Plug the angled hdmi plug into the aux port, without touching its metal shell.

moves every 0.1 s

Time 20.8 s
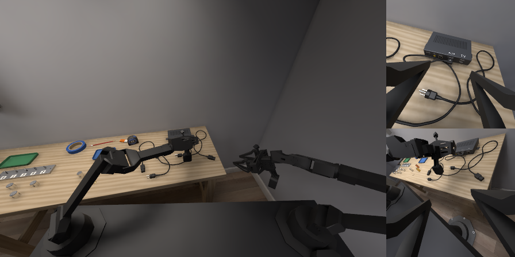C537 R548624350431556545564520574066 L484649416483558580598500520065

done
